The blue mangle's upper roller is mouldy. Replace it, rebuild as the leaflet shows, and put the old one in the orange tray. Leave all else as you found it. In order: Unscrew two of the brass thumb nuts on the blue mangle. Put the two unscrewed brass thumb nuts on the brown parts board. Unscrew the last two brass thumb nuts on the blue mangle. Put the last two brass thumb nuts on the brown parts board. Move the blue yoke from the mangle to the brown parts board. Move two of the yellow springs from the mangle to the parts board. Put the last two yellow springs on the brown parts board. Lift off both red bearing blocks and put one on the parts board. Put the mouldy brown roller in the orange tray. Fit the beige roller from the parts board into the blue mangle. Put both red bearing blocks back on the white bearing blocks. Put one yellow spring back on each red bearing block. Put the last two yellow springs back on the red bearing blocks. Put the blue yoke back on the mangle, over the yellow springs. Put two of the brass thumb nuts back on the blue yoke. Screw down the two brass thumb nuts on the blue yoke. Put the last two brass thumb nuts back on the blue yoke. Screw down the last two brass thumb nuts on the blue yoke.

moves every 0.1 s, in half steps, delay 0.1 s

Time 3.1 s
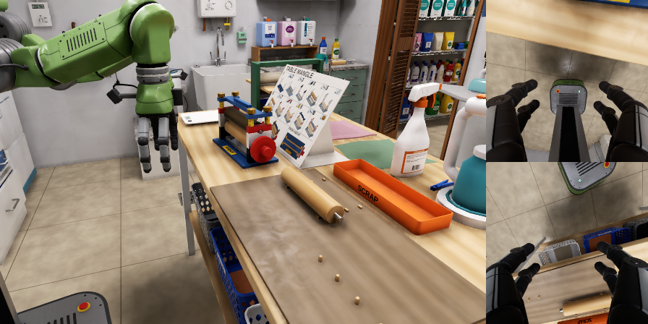C524 R461564411499600500500500600094t518443647i518553647m482553647r482447647e384520412 L435574518500600500548500412093t518557647i518448647m482448647r482552647e363536506

R523486572499556498500t500508500i500489500m500489500r500511500e527486518 L472478542500500500500t500493500i500511500m500511500r500489500e486486515
R502484578501556497500t500508500i500488500m500488500r500512500e511494519 L471478544t500492500i500511500m500511500r500489500e484480516
R484484582501556497500t500508500i500488500m500488500r500512500e498498520 L471478544t500491500i500512500m500512500r500488500e486480515
R475484585502556499500t500509500i500488500m500488500r500512500e495498521 L470478542t500491500i500512500m500512500r500488500e488478515
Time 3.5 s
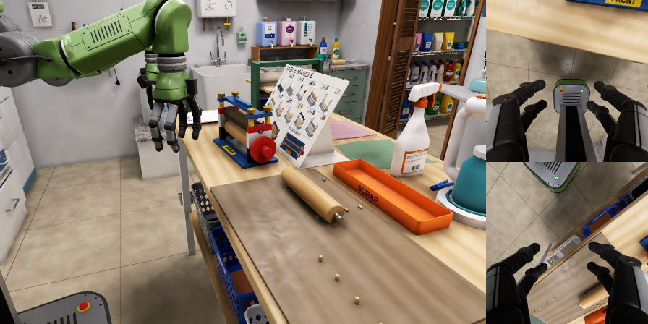C524 R465562427500600499541501591071t518452647i518539647m482539647r482461647e390517416 L430569527500600500548500412072t518548647i518460647m482460647r482540647e360534509

R472486584502556499500t500509500i500488500m500488500r500512500e495502521 L472478542t500491500i500512500m500512500r500488500e486476515
R472488584502556499500t500510500i500488500m500488500r500512500e497500522 L473478543t500490500i500512500m500512500r500488500e488476515
R472488584500556500500t500512500i500487500m500487500r500513500e500496523 L475478543t500488500i500513500m500513500r500487500e488476515
R472486584500556500500t500512500i500494500m500494500r500506500e502494525 L474478541t500488500i500506500m500506500r500494500e488474513
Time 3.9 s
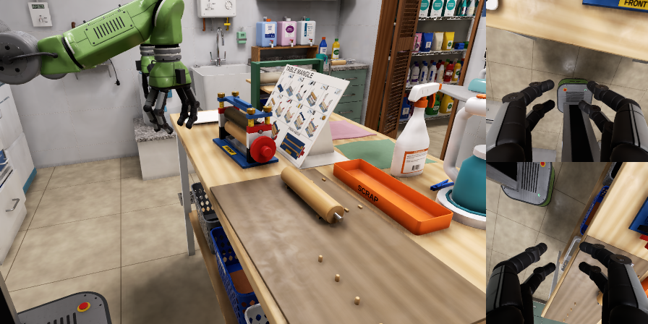C524 R459559445500600499574500567046t518464647i518526647m482526647r482474647e389517420 L424564536500600500548500412046t518536647i518474647m482474647r482526647e356530512

R472486584502556499500t500512500i500494500m500494500r500506500e502490525 L472478542t500487500i500506500m500506500r500494500e488474513
R470486585503556501500t500512500e505490526 L472478542t500487500e488474515
R470486585503556501500t500506498i500487496m500487496r500513496e506488530 L474478541t500487496i500522492m500522492r500478492e490472514
R472486584502556499500t500521490i500467483m500467483r500533483e507488532 L474478541t500498500i500502500m500502500r500498500e490472514
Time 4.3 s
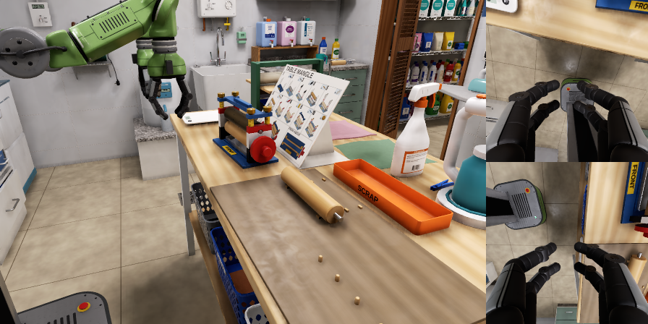C524 R453556464500600499595500531024t518479647i518519647m482519647r482481647e389515426 L419560545500600500548500412023t518521647i518481647m482481647r482519647e353524515

R472486584502556499500t500501500i500499500m500499500r500502500e508486533 L472478542t500493498i500508497m500508497r500492497e490472514
R472486584502556499500t500512497i500489495m500489495r500511495e508480535 L472476542t500502502i500490503m500490503r500510503e490470514
R472486584502556499500t500494504i500517507m500512504r500488504e510478539 L472478542e492470513
R472486582502558499500m500510503r500489503e511484543 L474478541i500493502m500493502r500507502e493470515
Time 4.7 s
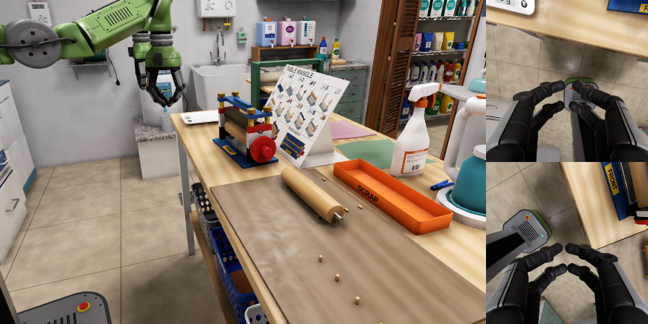C524 R448554482500600499599500489000t518489644i518504642m482507643r482494643e390511433 L413555555500600500548500412012t518516646i518487645m482487645r482513645e350518518

R472486582502558499500t500493503r500489504e511484545 L475480538e495472515
R472486582502556499500 L477480536e494472513
R473486580502554499500 L478482529500500500500e496474512
R474486577502552499500 L483484523e497480510
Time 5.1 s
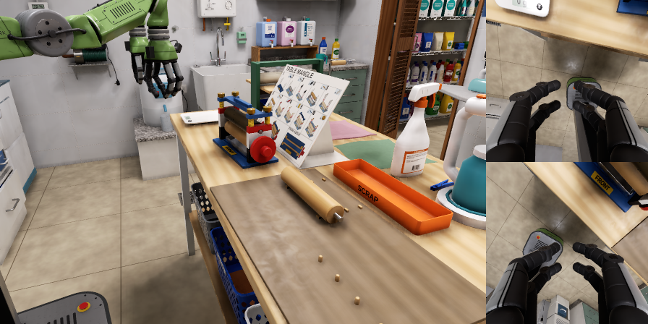C524 R442551500500600499586499449018t518482646i518517646m482517646r482483647e392507443 L408551563500600500548500412020t518518647i518482646m482482646r482518646e348512520

R478488563502542499500 L487488517
R485492541502530499500 L491492512
R492494520502516499500 L493494505
R496496506502506499500
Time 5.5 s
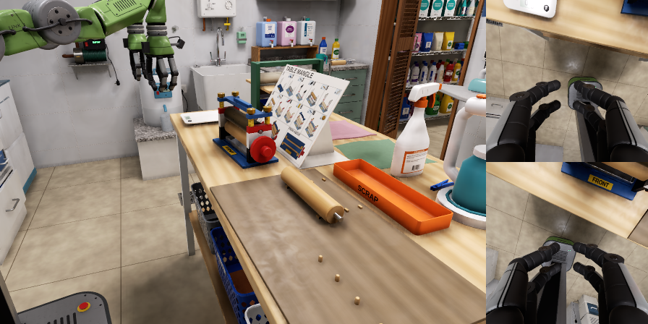C524 R438549513500600499569499427019t518482647i518517646m482517646r482483647e393501451 L406549567500600500548500412020t518518647i518482646m482482646r482518646e347509522

L499498496
hold
hold
hold
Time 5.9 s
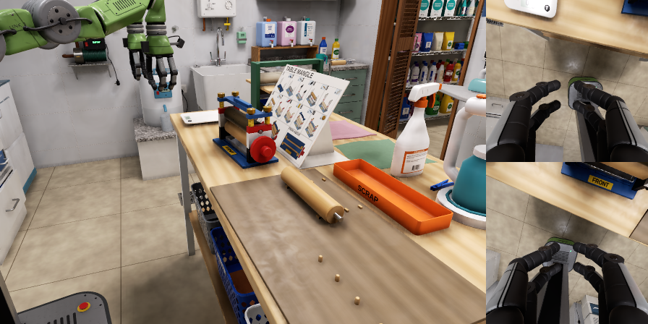C524 R438549513500600499568499427019t518482647i518517646m482517646r482483647e393501452 L406549567500600500548500412020t518518647i518482646m482482646r482518646e347509522

hold
R499498496 L497496497
R498498494
hold
hold
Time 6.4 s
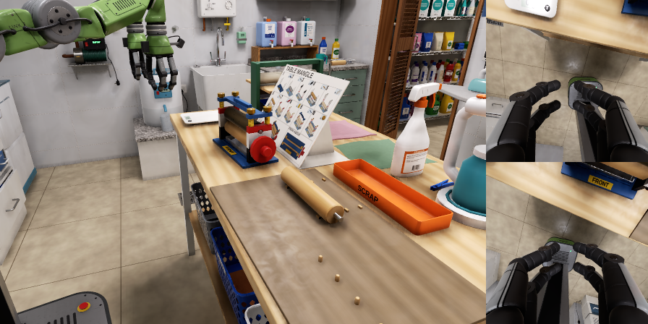C524 R438549513500600499568500427019t518482647i518517646m482517646r482483647e393501452 L406549567500600500548500412020t518518647i518482646m482482646r482518646e347509522

hold
B501500500
B505497498
B514491496
B523485493
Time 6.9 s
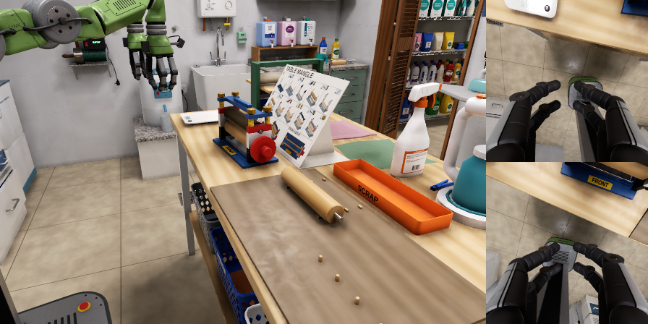C524 R438549513500600499568499427019t518482647i518517646m482517646r482483647e394501452 L406549567500600500548500412020t518518647i518482646m482482646r482518646e348509522

B532480491
L513502493 B539475489
B544472487
B547470486
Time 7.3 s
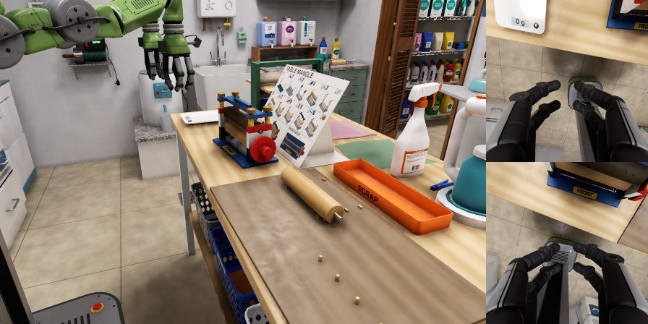C524 R455549509500600500566499425019t518482647i518517646m482517646r482483647e409501449 L424549563500600500545500411020t518518647i518482646m482482646r482518646e365509520

B549469485
B548469486
B546471486
B542473487
